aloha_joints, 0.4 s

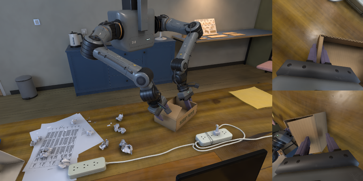R joints 87 47 -111 79 -49 33 -58, 538 -239 91, -6 56 -82, 9 -82 -57, 54. L joints 89 -3 -126 79 -55 -23 0, 551 -5 28, 46 7 -88, 10 -99 -2, 13. Torso joints 393. Base. Camera 1053 -816 624, -71 54 -45, 63 78 -4
[1.554, -0.052, -2.201, 1.383, -0.968, -0.394, 0.002, 0.14, 1.513, 0.824, -1.943, 1.378, -0.849, 0.570, -1.009, 0.57, 0.393, 0.000, 0.000, 0.000]

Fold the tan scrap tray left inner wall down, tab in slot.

[1.537, -0.069, -2.215, 1.360, -0.976, -0.401, 0.003, 0.00, 1.503, 0.819, -1.922, 1.524, -0.804, 0.273, -0.902, 0.58, 0.392, 0.000, 0.000, 0.000]
